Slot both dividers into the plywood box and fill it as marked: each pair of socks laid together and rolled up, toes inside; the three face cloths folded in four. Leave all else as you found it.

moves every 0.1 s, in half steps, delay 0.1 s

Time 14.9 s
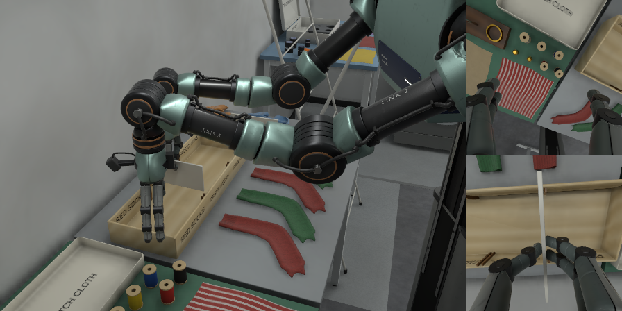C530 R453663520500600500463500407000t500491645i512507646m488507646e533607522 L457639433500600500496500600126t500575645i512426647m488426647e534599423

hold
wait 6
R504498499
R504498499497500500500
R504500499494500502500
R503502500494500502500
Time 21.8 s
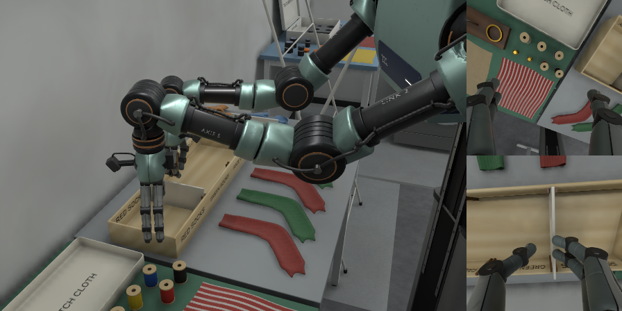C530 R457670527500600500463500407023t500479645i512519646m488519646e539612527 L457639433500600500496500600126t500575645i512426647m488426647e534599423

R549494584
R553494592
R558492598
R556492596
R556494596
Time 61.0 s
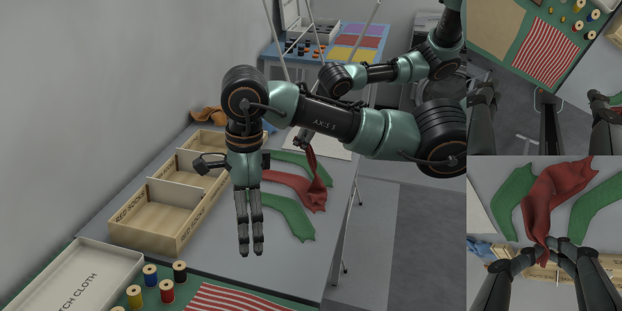C530 R545659542473592528461516409000t500491644i512508645m488509646e637600550 L500624406500600500488500599126t500575645i512426647m488426647e577584403

R485506510
R477510514497500500500
R472512516494500499500
R470514520495500497500
R467516522495500497500
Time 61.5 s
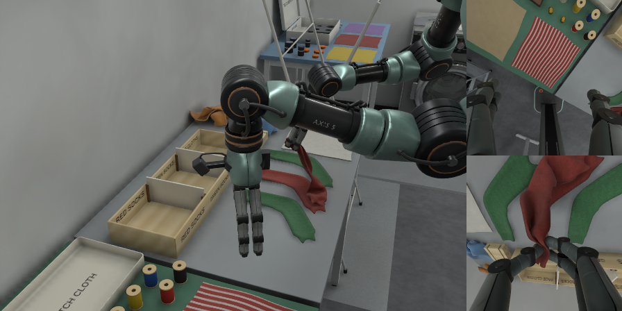C530 R538663546475593525462514408000t500491644i512508645m488509646e630600551 L499624406500600500488500599126t500575645i512426647m488426647e577584403

R465516521494500499500
R470516520496500498500
R474518519495500497500
R476520518495500497500
R478520518495500497500
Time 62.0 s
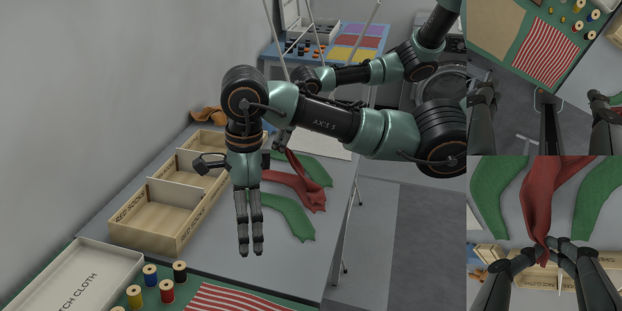C530 R530668551477595520463510408000t500491644i512508645m488509646e623601551 L500624406500600500488500599126t500575645i512426647m488426647e577584403

R480522517495498497500
R481524518496498495500
R481526518495500494500
R483526517495500494500
R484526518495500494500
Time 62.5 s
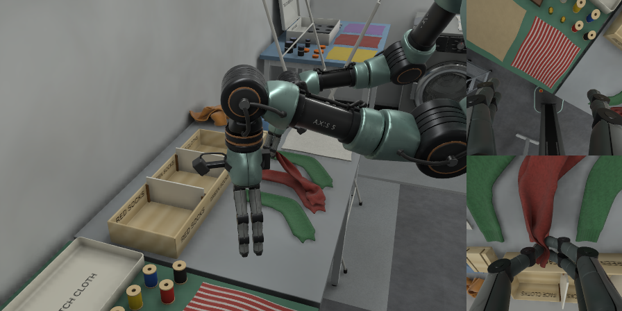C530 R524676557482597515464507407000t500491644i512508645m488509646e612602548 L500624406500600500488500599126t500575645i512426647m488426647e577584403

R486524517495500494500
R487522516495500494500
R487522513495500494500
R489522512494500492500
R490520513494500492500
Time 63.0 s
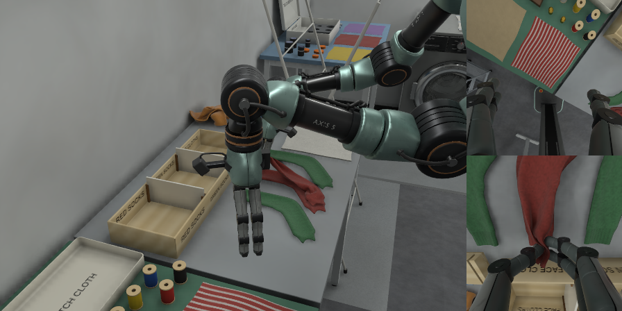C530 R520684561489599509464504407000t500491644i512508645m488509646e602601544 L500624406500600500488500599126t500575645i512426647m488426647e577584403

R490520513492500491500
R489520512492500491500
R490518510492500491500
R494516508494500492500
R497510505495500494500
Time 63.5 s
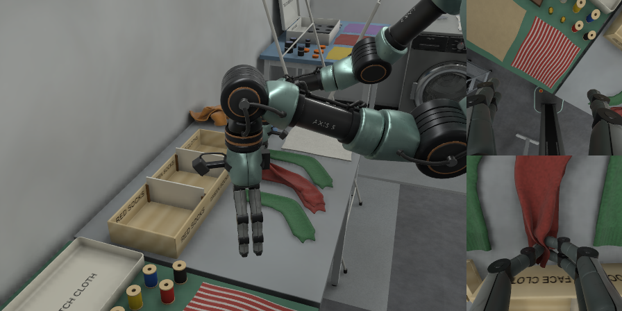C530 R517690565498600501464500407000t500491644i512508645m488509646e587597540 L499624406500600500488500599126t500575645i512426647m488426647e577584403

R500504503
hold
R503498497502500499500
hold
R503496497
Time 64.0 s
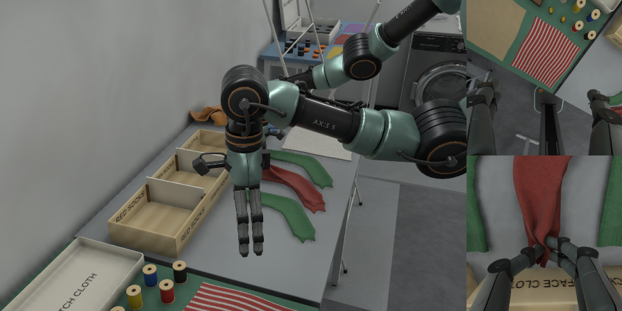C530 R516691565500600500464500407000t500491644i512508645m488509646e582594539 L500624406500600500488500599126t500575645i512426647m488426647e577584403

hold
R504502499
R506508501
R507510499
R507510499
hold
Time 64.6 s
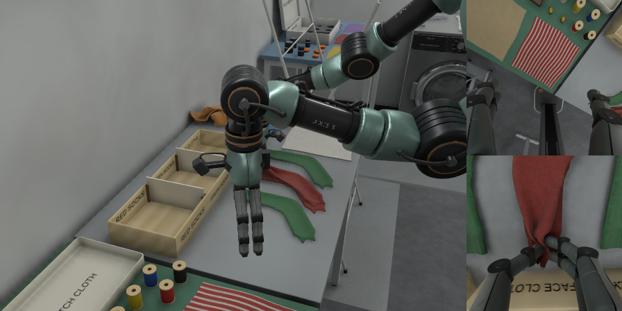C530 R517693566500600500464500407000t500491644i512508645m488509646e580594538 L500624406500600500488500599126t500575645i512426647m488426647e577584403

hold
R504496499t500503499i500497499m500497499
Rt500497501i500503501m500503501
Rt500493502i500506501m500506501
Rt500493502i500506501m500506501
Rt500495501
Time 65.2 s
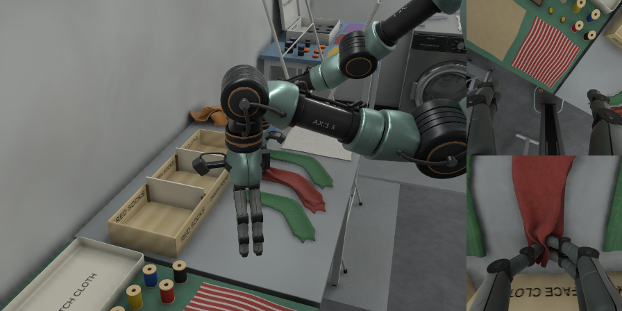C530 R517694566500600500464500407008t500487645i512512646m488512647e579593538 L500624406500600500488500599126t500575645i512426647m488426647e577584403

Rm500502500
hold
Rt500497500i500504500m500504500
Rt500496500
hold
Ri500502500
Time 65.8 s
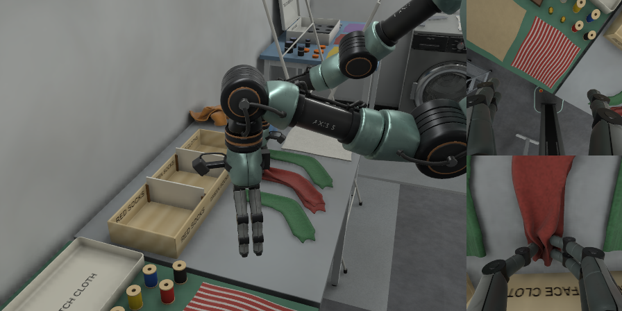C530 R517694566500600500464500407020t500481646i512518647m488518647e579593538 L500624406500600500488500599126t500575645i512426647m488426647e577584403

Rt500497500i500504500m500503500
Rt500496500i500505500m500505500
hold
Ri500502500
Rt500497500i500503500m500503500
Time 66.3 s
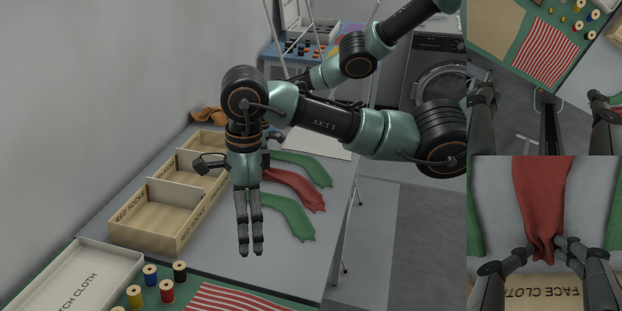C530 R517694566500600500464500407030t500476646i512523647m488523647e579593538 L500624406500600500488500599126t500575645i512426647m488426647e577584403

Rt500496500i500504500m500504500
Ri500503500
hold
Rt500497500i500503500m500503500
hold
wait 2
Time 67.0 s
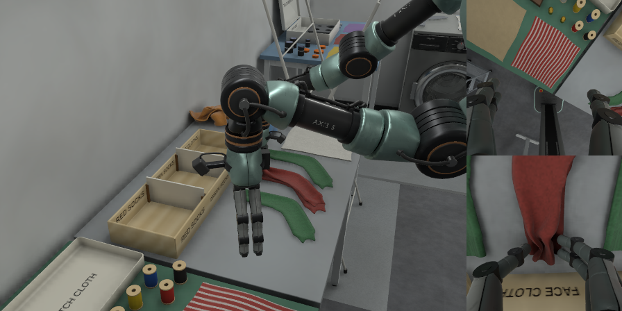C530 R517694566500600500464500407043t500469646i512529647m488529647e579593538 L500624406500600500488500599126t500575645i512426647m488426647e577584403

Rt500498500i500501500m500501500
Ri500501500
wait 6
R505494496
hold
hold
hold
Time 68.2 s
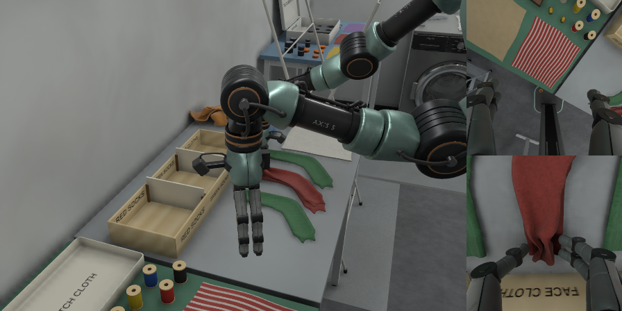C530 R517694566500600500464500407044t500469646i512529647m488529647e580593538 L500624406500600500488500599126t500575645i512426647m488426647e577584403

R503488497t500499500i500502500m500502500
R503480497t500497500i500504500m500504500
R505470496t500496500i500505500m500505500
R506464495i500503500m500503500
R506464495t500496500i500504500m500505500
